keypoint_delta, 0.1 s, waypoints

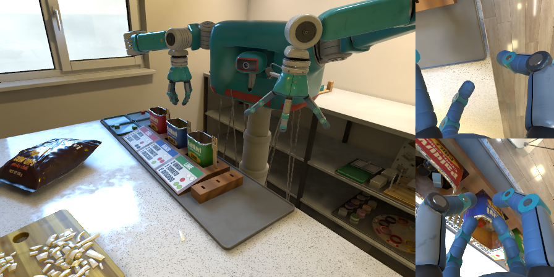R -97 287 938, 0 100 -1, 67 -1 -74, 28, tips 0 -21 123, 21 0 123, 0 21 123, -21 0 123. L 195 241 612, -4 100 2, 33 0 94, 40, tips 0 26 123, 95 0 110, 0 -26 123, -96 0 109. Base. Camera 449, 1 42 91, 100 -2 0

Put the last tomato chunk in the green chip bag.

R453502565506499510494499491t500500500i501500500m500500500r499500500 L500499501501501504499501495t500500500i502500498m500500500r500500501 B500500500
